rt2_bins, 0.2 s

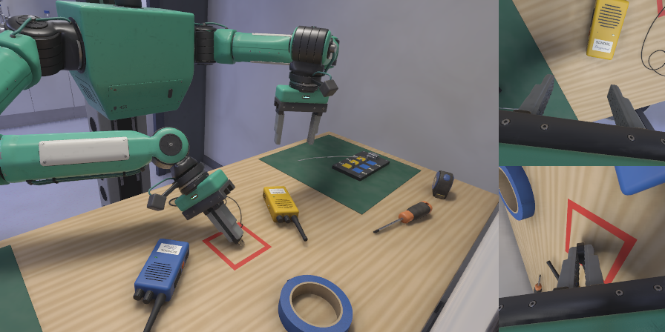R 657 -94 875, 64 30 -71, -64 -30 -70, 8. L 598 137 1006, 0 0 -100, -53 -85 0, 72. Camera 998 -424 1273, -62 64 -46, 68 72 9

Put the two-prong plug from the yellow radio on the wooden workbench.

0 128 128 128 128 128 128 255 126 139 141 128 128 128 87
